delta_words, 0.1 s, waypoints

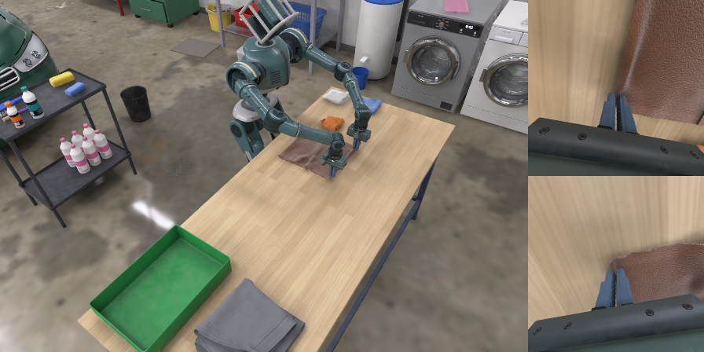R 276 1329 1374, -2 100 2, -81 -3 59, 5. L 423 1328 1569, -4 100 1, -80 -4 59, 5. Base. Camera 1350, -3 69 72, 100 4 0

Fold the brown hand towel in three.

R up 17 tipaway 0 open 2 L right 1 up 17 tipaway 1 tipleft 1 open 2 B500500500
